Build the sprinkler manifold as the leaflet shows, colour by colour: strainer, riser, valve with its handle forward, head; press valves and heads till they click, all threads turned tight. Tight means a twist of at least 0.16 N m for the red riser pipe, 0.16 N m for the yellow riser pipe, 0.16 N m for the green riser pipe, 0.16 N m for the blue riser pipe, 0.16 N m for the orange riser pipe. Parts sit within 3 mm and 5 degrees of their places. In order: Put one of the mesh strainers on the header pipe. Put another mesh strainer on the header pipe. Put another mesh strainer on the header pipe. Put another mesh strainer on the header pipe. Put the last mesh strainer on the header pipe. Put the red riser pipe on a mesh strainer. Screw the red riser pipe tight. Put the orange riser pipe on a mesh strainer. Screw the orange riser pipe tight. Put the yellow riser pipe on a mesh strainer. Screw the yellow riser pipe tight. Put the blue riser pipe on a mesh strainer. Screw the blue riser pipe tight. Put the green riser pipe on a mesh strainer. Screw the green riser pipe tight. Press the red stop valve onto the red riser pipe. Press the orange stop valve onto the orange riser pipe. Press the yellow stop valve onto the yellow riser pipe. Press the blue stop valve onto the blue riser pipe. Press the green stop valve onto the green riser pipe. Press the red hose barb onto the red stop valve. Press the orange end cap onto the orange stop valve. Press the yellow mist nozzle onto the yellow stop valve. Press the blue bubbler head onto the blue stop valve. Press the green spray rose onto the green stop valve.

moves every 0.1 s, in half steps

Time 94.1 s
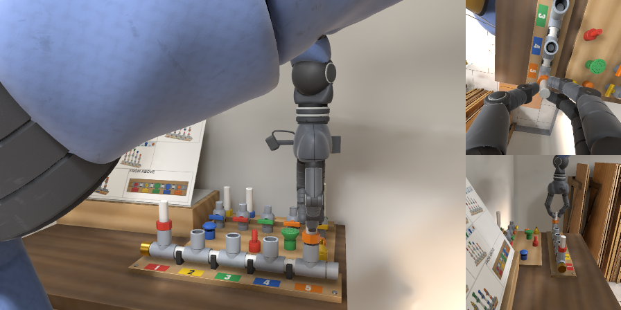C508 R540548416501600500507500600012t500481677i515516677m485516677e590432325

R499498498500412500500t500495499i500506500m500507500
R499496498500410500500t500495500i500504501e498496494
R500498500500410500500t500497501i500503501m500503501
R498496501500408500500e499496498
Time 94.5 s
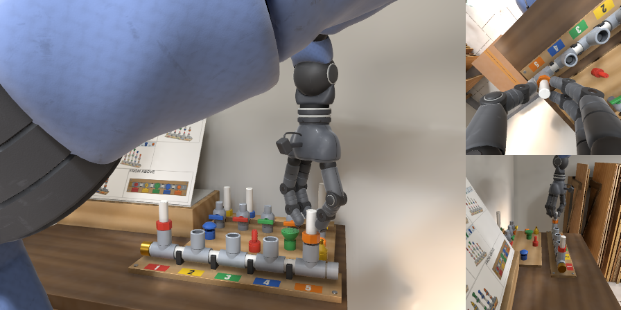C508 R540548416500600500442500581022t500476677i515521678m485522678e589431324

R498496501499408498500t500501500
R498496501500410497500e498494497
R498500501500412500500
R498498501500412500500
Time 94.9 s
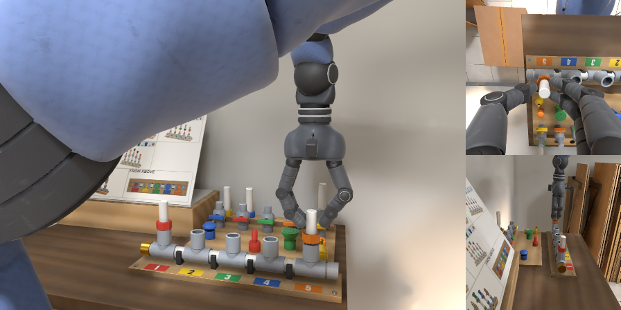C508 R540548416500600500403500525021t500477677i515521678m485522678e588429325

R498496501500410500500
R496496501500408500500
R496498501500406497500
R497498502500404497500e498496501
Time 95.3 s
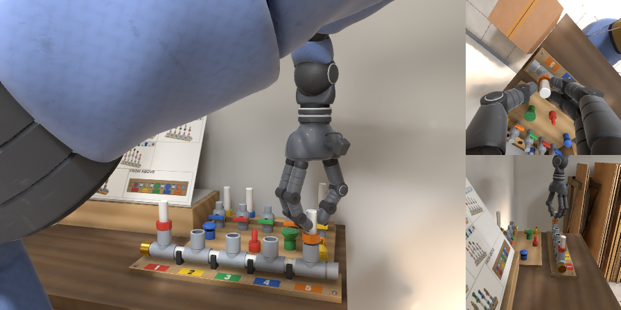C508 R540548417500600501411501455021t500477677i515521678m485522678e588429325

R496498501500404500500
R496496501500406500500e498494497
R496498501500406500500
R496496501499406498500e496492501
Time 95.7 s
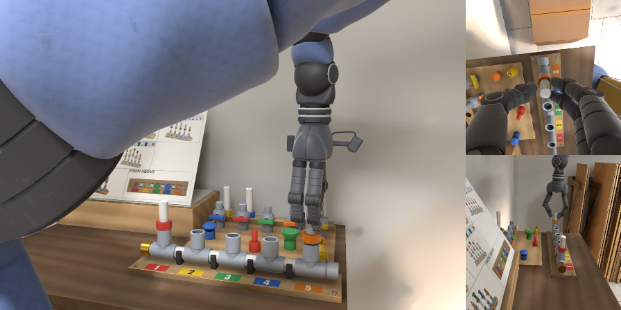C508 R540548417499600500464500407021t500477677i515521678m485522678e587427325

R496498501499406498500
R494496499500406500500e496492498
R494498499500404500500
R495498496502404499500e498494497
